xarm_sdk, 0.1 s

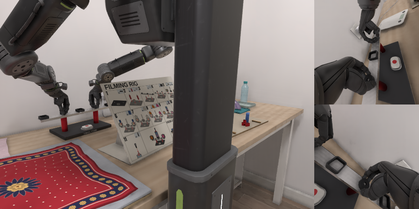R 592 -97 110, 0 0 -100, 100 -3 0, 19, tips 8 23 104, 20 54 105, 5 55 105, -8 36 47, -18 35 43. L 586 72 111, 0 0 -100, -63 78 0, 18, tips 19 -25 104, 19 -55 105, 3 -55 105, -9 -36 47, -18 -35 43. Base. Camera -362 472 356, 66 -72 -22, -74 -67 1
right.set_servo_cartesian([592.4, -97.3, 109.7, -179.8, -0.3, 88.3])
right.set_gripper_position(198)
right.move_thumb(7.9, 23.3, 103.9)
right.move_index(20.5, 54.3, 105.0)
right.move_middle(4.9, 55.0, 104.6)
right.move_ring(-8.5, 35.8, 46.6)
right.move_little(-18.2, 34.8, 42.6)
left.set_servo_cartesian([586.3, 71.8, 111.2, -179.8, 0.0, -141.1])
left.set_gripper_position(188)
left.move_thumb(19.3, -24.6, 103.8)
left.move_index(19.1, -55.4, 104.8)
left.move_middle(3.5, -54.8, 104.6)
left.move_ring(-8.9, -36.1, 46.8)
left.move_little(-18.3, -34.9, 42.6)
base.move(0.0, 0.0, 0.0)

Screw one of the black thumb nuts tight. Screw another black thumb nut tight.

right.set_servo_cartesian([592.8, -96.4, 111.7, -179.7, -0.3, 88.3])
right.set_gripper_position(56)
right.move_thumb(10.0, 26.2, 103.8)
right.move_index(20.5, 53.3, 105.0)
right.move_middle(4.9, 54.0, 104.6)
right.move_ring(-9.0, 35.3, 47.1)
right.move_little(-17.7, 34.4, 43.0)
left.set_servo_cartesian([585.9, 71.3, 112.1, -179.8, -0.1, -141.8])
left.set_gripper_position(38)
left.move_thumb(17.3, -27.7, 102.8)
left.move_index(19.1, -53.4, 103.8)
left.move_middle(3.5, -53.8, 103.6)
left.move_ring(-9.1, -36.3, 46.5)
left.move_little(-17.8, -34.5, 42.9)
base.move(-0.1, -0.1, 0.0)
